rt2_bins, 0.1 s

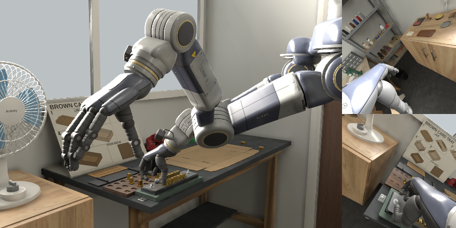R 548 -40 42, 8 11 -99, 86 -51 1, 16, tips 17 25 107, 17 68 108, 6 43 74, -10 42 64, -22 40 58. L 522 457 263, 0 0 -100, -77 -64 0, 96, tips 15 12 123, 21 -106 124, 4 -106 125, -13 -107 122, -28 -104 102. Base. Camera 337 976 406, 15 -98 -13, -99 -15 1

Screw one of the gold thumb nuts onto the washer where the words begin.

0 128 128 135 128 128 128 211 128 128 128 128 128 128 128 128 128 128 128 128 128 128 128 128 128 128 128 128 128 0 128 128 128 128 128 128 128 128 128 128 128 128 128 128 128 128 128 128
